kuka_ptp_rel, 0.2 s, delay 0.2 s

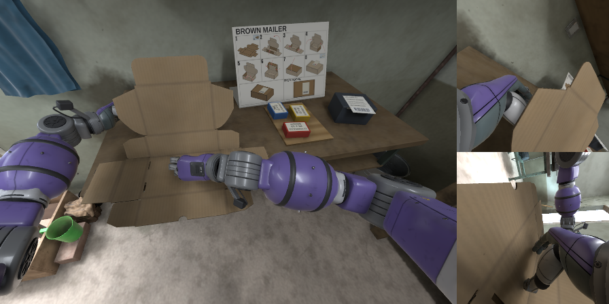R joints 73 35 -68 119 20 -47 -20, 511 26 833, 74 3 -67, 3 100 7, 65, tips 10 9 124, 18 88 125, 4 89 126, -12 90 122. L joints 77 27 -22 55 108 -55 7, 689 142 931, -2 -98 -21, -100 2 0, 25, tips 15 -25 124, 21 -64 126, 4 -66 125, -12 -66 122. Torso joints 367. Base. Camera 182 -15 1245, 66 -13 -74, -19 -98 0

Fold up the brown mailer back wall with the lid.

R: PTP_REL {A1 0.01, A2 0.00, A3 0.00, A4 -0.05, A5 0.04, A6 0.04, A7 -0.02}
R: GRIP(68.5)
L: PTP_REL {A1 -0.14, A2 0.04, A3 0.05, A4 0.07, A5 0.02, A6 -0.01, A7 -0.05}
L: GRIP(10.5)
L: SET_thumb({thumb_x 0.0, thumb_y -2.4, thumb_z 0.0})
L: SET_index({index_x 0.0, index_y 4.7, index_z 0.1})
L: SET_middle({middle_x 0.0, middle_y 3.1, middle_z 0.0})
L: SET_ring({ring_x 0.0, ring_y 3.1, ring_z 0.0})
